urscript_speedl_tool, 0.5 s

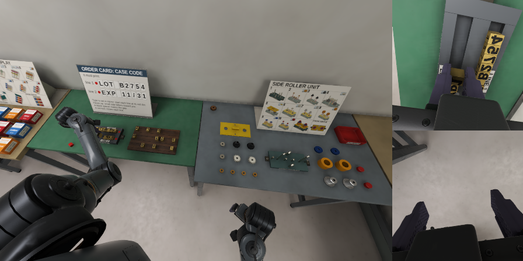R 201 744 6, 0 100 0, 74 0 -67, 94. L -584 742 430, 2 99 12, 11 -12 99, 21. Base. Head 42 59. Camera 1666, 0 85 52, 100 0 0

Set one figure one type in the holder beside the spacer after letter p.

speedl(in_tool([0.000, 0.000, 0.000, 0.00, 0.00, 0.00]), a=5) # right
rq_move(0) # right
speedl(in_tool([-0.005, -0.003, 0.029, 0.00, 0.00, 0.00]), a=5) # left
rq_move(255) # left
set_base([0.000, 0.000, 0.000])
set_head([0.00, 0.00])
